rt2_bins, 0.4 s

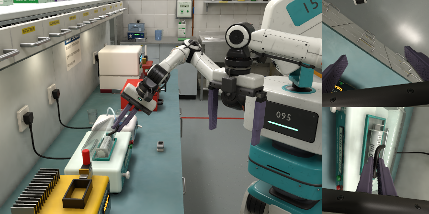R 400 -527 203, 42 -42 -80, 57 -56 59, 10. L 371 -28 334, 0 0 -100, 0 100 0, 128. Camera 1081 450 698, -64 -69 -33, -73 68 0

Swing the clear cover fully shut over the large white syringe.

0 117 139 101 128 128 128 255 128 128 128 128 128 128 0
